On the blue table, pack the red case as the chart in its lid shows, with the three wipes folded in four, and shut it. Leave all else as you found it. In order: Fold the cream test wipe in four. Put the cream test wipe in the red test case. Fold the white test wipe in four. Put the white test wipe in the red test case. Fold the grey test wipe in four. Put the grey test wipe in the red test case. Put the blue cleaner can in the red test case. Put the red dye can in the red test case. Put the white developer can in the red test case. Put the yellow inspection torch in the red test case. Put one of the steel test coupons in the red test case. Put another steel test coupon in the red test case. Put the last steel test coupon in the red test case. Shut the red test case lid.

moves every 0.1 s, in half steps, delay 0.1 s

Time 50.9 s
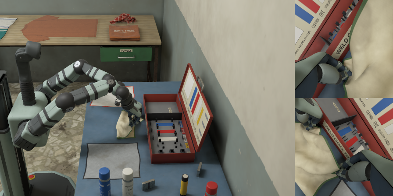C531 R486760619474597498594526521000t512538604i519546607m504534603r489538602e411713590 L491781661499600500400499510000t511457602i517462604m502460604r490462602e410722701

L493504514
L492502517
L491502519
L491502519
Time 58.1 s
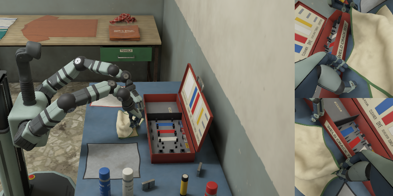C531 R487763621474597498594526521000t512538604i519546607m504534603r489538602e413715591 L491774668500600500428500569035t513485605i518437606m504437606r490437602e408723713

R499504503 L504500494499530498500
R500506504 L502504495500528500500
R498506505 L501508493500526500500
R497506503 L500516491500524500500
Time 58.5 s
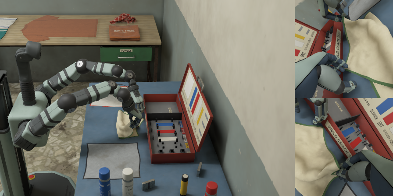C531 R488765622474597498594526521000t512538604i519546607m504534603r489538602e413715591 L492774667500600500446500584035t513485605i518437606m504437606r490437602e411726709

R499508503 L500520491500524500500
R500508504 L500520491500522500500
R498506505 L501518493500516500500
L500510496500510500500
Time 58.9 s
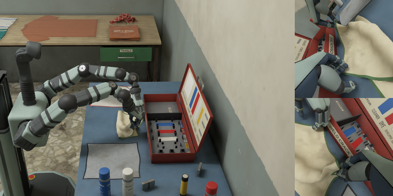C531 R488767623474597498594526521000t512538604i519546607m504534603r489538602e414716591 L493778665500600500463500593035t513485605i518437606m504437606r490437602e415730706

L497502499
hold
hold
hold
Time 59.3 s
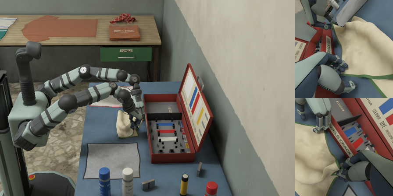C531 R488767624474597498594526521000t512538604i519546607m504534603r489538602e414716591 L493779665500600500467500594035t513485605i518437606m504437606r490437602e416732705

L498500501
R497500499 L498502501
L497504499
L497504499
L496504500
L496504500
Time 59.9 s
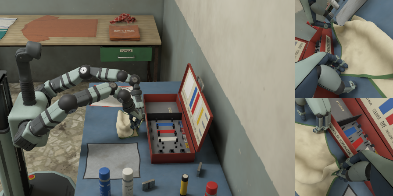C531 R488767624474597498594526521000t512538604i519546607m504534603r489538602e414716591 L493780665500600500467500594035t513485605i518437606m504437606r490437602e416732705

hold
L498504501
L498506501
Li499500500
hold
Lm499500500
hold
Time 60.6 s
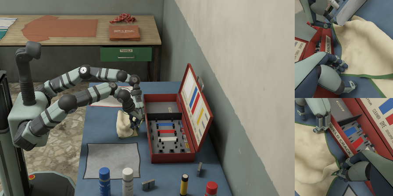C531 R488767624474597498594526521000t512538604i519546607m504534603r489538602e414716591 L493780665500600499467501594035t513485604i517437605m503437605r490437602e416732705

hold
Lt500496500i500504500m500503500r500504500
Lt500495500i501505500m501505500r500506500
L497504499i501505500
Lt500495500i500506500m500505500r500506500
Lt500495500i500506500m500505500r500506500
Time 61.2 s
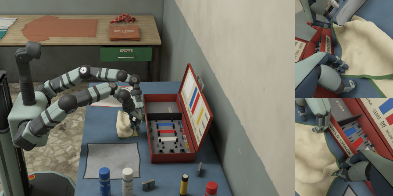C531 R488767624474597498594526521000t512538604i519546607m504534603r489538602e414716591 L493780665500600499467501594029t513482605i518441605m504441605r490442602e416732705

Lt500495500i500506500m500505500r500506500
Lt500495500i500506500m500505500r500506500
Lt500495500i500506500m500505500r500506500
Lt500495500i500506500m500505500r500506500
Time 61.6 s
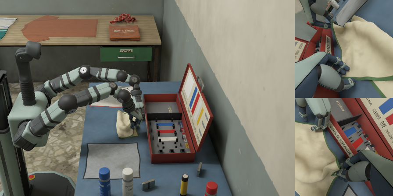C531 R488767624474597498594526521000t512538604i519546607m504534603r489538602e414716591 L493780664500600499467501594018t513477605i518446606m504447605r490448603e416732705

Lt500495500i500507500m500505500r500506499
Lt500495500i500507500m500505500r500506499
Lt500494500i500507499m500505500r500506500
Lt500494500i500508498m500505500r500505500
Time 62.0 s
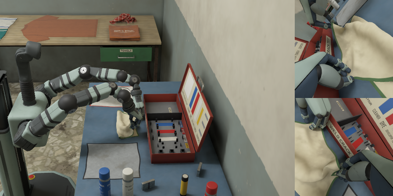C531 R488767624474597498594526521000t512538604i519546607m504534603r489538602e414716591 L493780664500600499467501594006t513472605i518453606m503453605r489456602e416732705

Lt500494500i500507498m500505500r500505500
Lt500493500m500505500
Lt499493499m500505500
Lt499492499i500501500m500502500
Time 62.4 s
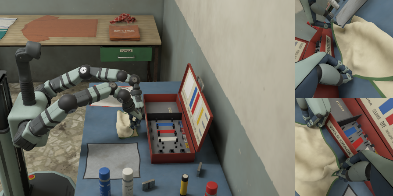C531 R488767624474597498594526521000t512538604i519546607m504534603r489538602e414716591 L493780665500600500467500594000t513468606i518459605m503458606r489461602e416732705

L498504501t501481493i498509496m500504497
Lt503468485i497517492m501508495
Lt506459476i496524486m502512493
Lm502511494
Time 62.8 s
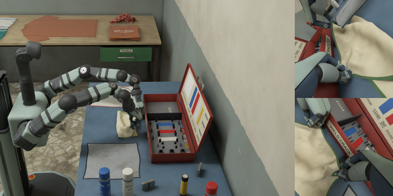C531 R488767624474597498594526521000t512538604i519546607m504534603r489538602e414716591 L493780665500600500467500594000t511462605i517458605m503461604r489462602e416732705

L497504499t507465478
hold
hold
Li496521488
hold
hold
Lt507469480
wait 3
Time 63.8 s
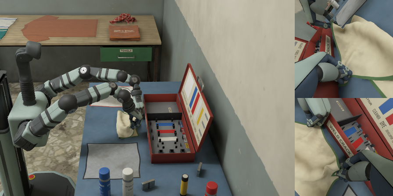C531 R488767624474597498594526521000t512538604i519546607m504534603r489538602e414716591 L493781665500600500467500594000t511455603i518461605m503463604r489462602e416732705

hold
L496504502
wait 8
L495494503
L491488504
L489482505
L488478503
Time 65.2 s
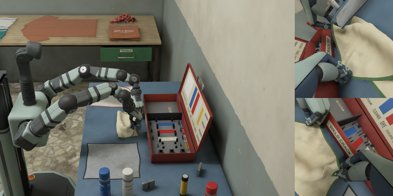C531 R488767624474597498594526521000t512538604i519546607m504534603r489538602e414716591 L492779665500600500467500594000t511454602i518461605m503463604r489462602e415731705

L488478503
L488480503
L493488503
Lt501509502i499498501m500495501r500496500
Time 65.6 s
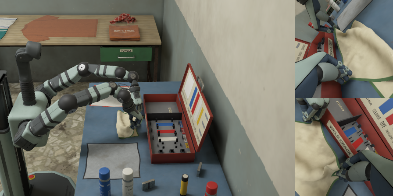C531 R488767624474597498594526521000t512538604i519546607m504534603r489538602e414716591 L490775666500600500467500594000t511454602i518461605m503463604r489462602e413729707

hold
hold
Lt500507501i501500500
L497498499t500505501i501501500m500498501
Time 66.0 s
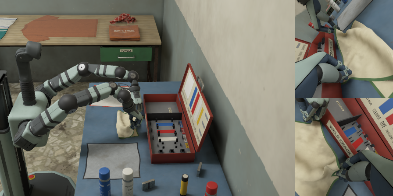C531 R488767624474597498594526521000t512538604i519546607m504534603r489538602e414716591 L490775666500600500467500594000t512456602i518458605m503461604r489458602e413728707

Lt499506501i501500500
Lt499506501
Lt498506501i501499500
Lt498505500
Lt498503500i501499500
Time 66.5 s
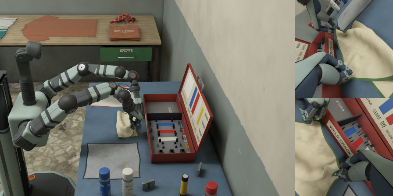C531 R488767624474597498594526521000t512538604i519546607m504534603r489538602e414716591 L490775666500600500467500594000t512457601i520459605m503461604r489458602e413728707

Lt497506501i501497502m499495502r500497501
L498498496t497518503i502487503m498485503r500491501
L499498494502502499500t497532503i503474504m498475504r499477501
L498498492502504499500t497535501i501471502m499472501r500475500
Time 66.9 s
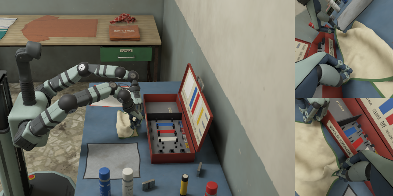C531 R488767624474597498594526521000t512538604i519546607m504534603r489538602e414716591 L491775666500600500467500594000t511465602i521453607m502454606r489453603e413728706

L498498492500504500500t499523499i499479500m501484499r500482499
L499498494500504500500t501511499i499491498m501489498r501491499
L497498495500504500500t501503500i498496498m501495499r500496499
L497498493500504500500t502500501i498497498
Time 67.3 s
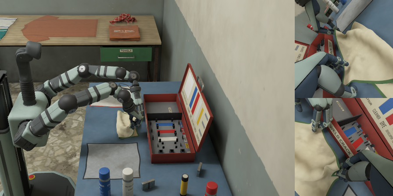C531 R488767624474597498594526521000t512538604i519546607m504534603r489538602e414716591 L491774664500600501470500595049t510493602i521431608m502431606r489431602e414729704

L499500494i498498498
L499502494
L497504495t501500501
L497504495t501500501i499500500
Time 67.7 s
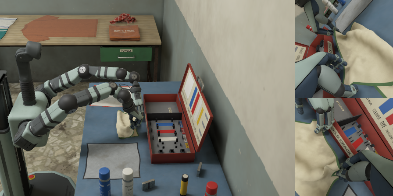C531 R488767624474597498594526521000t512538604i519546607m504534603r489538602e414716591 L491775663500600501471499596051t511492603i519429606m503429606r489430602e415730703

L498506496t501499501i499501500m501500500
L498508496
L497508497i499501499
L497508497
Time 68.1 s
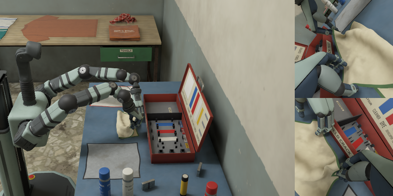C531 R488767624474597498594526521000t512538604i519546607m504534603r489538602e414716591 L491777662500600501471499596050t512492604i518430606m504429606r489429602e415731702

L497508499
L497506499
L497504499
hold
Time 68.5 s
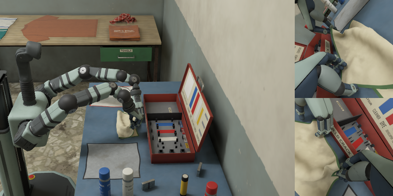C531 R488767624474597498594526521000t512538604i519546607m504534603r489538602e414716591 L491778662500600500471500596049t512491604i517430605m504429606r489429602e416731703

hold
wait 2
L497502499
hold
L496504502
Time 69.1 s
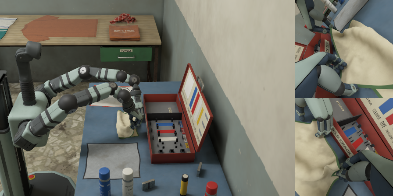C531 R488767624474597498594526521000t512538604i519546607m504534603r489538602e414716591 L491779661500600500471500596049t512491604i517430605m504429606r489429602e416731703

hold
L497502499
L497502499
L497504499
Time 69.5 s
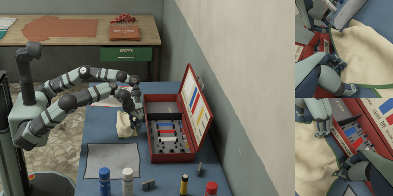C531 R488767624474597498594526521000t512538604i519546607m504534603r489538602e414716591 L491780662500600500471500596049t512491604i517430605m504429606r489429602e416732703

hold
L496502500
L496502500
hold
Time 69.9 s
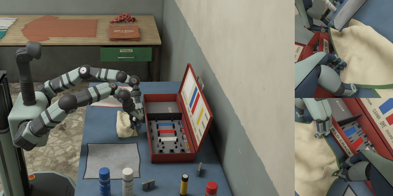C531 R488767624474597498594526521000t512538604i519546607m504534603r489538602e414716591 L491780662500600500471500596049t512491604i517430605m504430605r489429602e416732704

hold
L498502501
L498502501497500499500
Lm499500500
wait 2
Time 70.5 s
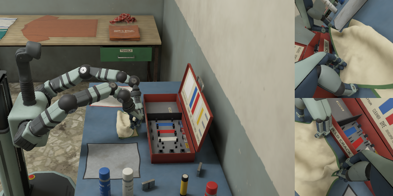C531 R488767624474597498594526521000t512538604i519546607m504534603r489538602e414716591 L491780662501600499471501596049t512491604i517430605m504430605r489429602e416732705

hold
hold
L498504501
Lt501501500
hold
Lm501500500
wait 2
L496502500t500496500i500504500m500503500r500504500
Lt500495500i500505500m500505500r500505500
Li500505500r500505500
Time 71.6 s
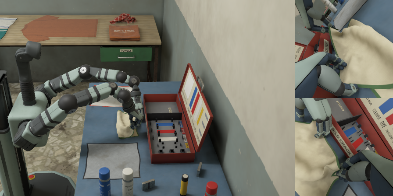C531 R488767624474597498594526521000t512538604i519546607m504534603r489538602e414716591 L491780661501600499471501596047t512491604i517432605m504431605r489431602e416732704

Lt500495500i500505500m500505500r500505500
Lt500495500i500505500m500505500r500505500
Lm500505500r500505500
Lt500495500i500504500m500505500r500505500
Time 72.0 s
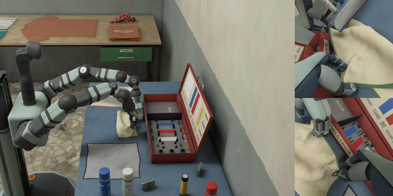C531 R488767624474597498594526521000t512538604i519546607m504534603r489538602e414716591 L491780662501600499471501596038t512488604i517438605m504437605r489437602e416732705

Li500504500m500505500r500505500
Lt501495500i500504500m500505500r500505500
Lt501494500i500504500m500505500r500505500
Li500504500m500505500r500505500
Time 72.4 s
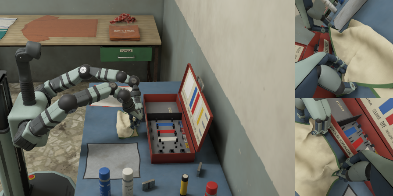C531 R488767624474597498594526521000t512538604i519546607m504534603r489538602e414716591 L491780662500600499471501596032t512487605i517442605m504443605r489443602e416732705

Lt500494500i500504500m500505500r500505500
L499502498t500494500i500504500m500505500r500505500
Lt500493500i500504500m500505500r500505500
L497502499t500493500i500504500m500505500r500505500
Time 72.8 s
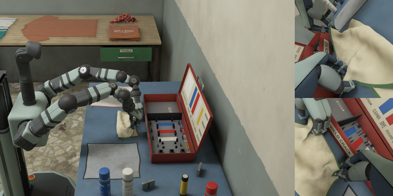C531 R488767624474597498594526521000t512538604i519546607m504534603r489538602e414716591 L491780662500600499471501596023t512483605i517447605m504449605r489449602e416732704

Lt500492499i500504500m500505500r500505500
Lt500492499i500505500m500505500r500505500
Lt500492499i500505500m500505500r500505500
Li500505500m500505500r500505500
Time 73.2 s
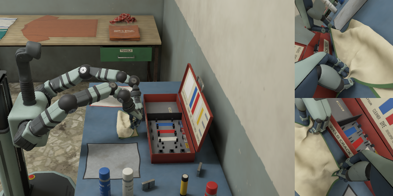C531 R488767624474597498594526521000t512538604i519546607m504534603r489538602e414716591 L491780662500600499471501596010t512476604i517452605m504455605r489455602e416732704

Lt500495500i500505500m500505500r500506500
Lt500496500i500505500m500505500
Lt500495500i500506499m500505500
Lt501494500i500506498
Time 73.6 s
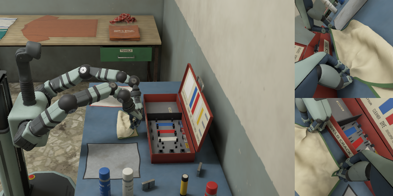C531 R488767624474597498594526521000t512538604i519546607m504534603r489538602e414716591 L491780661501600499471501596001t512472605i517457606m504459606r489461603e416732704

Lm500501499
Lt501489497i500506498m500504498
Lt503475490i498514494m501509495
Lt505464480i497521489m501513493
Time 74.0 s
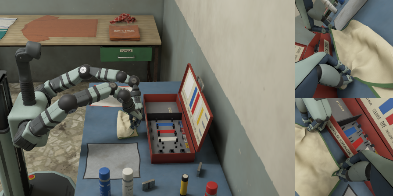C531 R488767624474597498594526521000t512538604i519546607m504534603r489538602e414716591 L491780661501600499471501596000t512472606i518459605m503459606r489462602e416732704

Lt506460477i496522487m502514492
hold
L498502501
Li496522487
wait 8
L498504501
hold
hold
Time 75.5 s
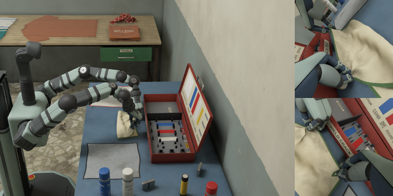C531 R488767624474597498594526521000t512538604i519546607m504534603r489538602e414716591 L491780661501600499471501596000t513471605i518460605m503460606r489462602e416732704

hold
L498502501
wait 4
R493494499 L489496501
R488488499 L480488500
R484486499499500498500 L475478503500498500500
R482486499497500499500 L472474502
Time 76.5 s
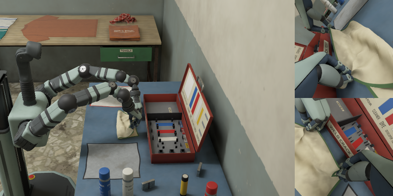C531 R487766624474597498594526521000t512538604i519546607m504534603r489538602e413715591 L490779662500600499471501596000t512471605i518460605m503460607r489462602e414730706

R479484498 L472474502500498500500
R479484498498498501500 L472474502
R479482497 L468474502500498500500
R477482498497500499500 L466472503
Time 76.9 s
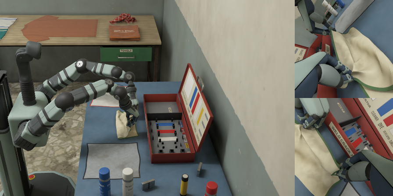C531 R483763623474597496594526521000t512538604i519546607m504534603r489538602e410712590 L484774662500600499470501595000t512471605i518460605m503460607r489462602e410724710

R475480498 L464470503501498502500
R473478499 L464470503501496502500
R473478499 L464468503500496500500
R473476499 L461466502500496500500
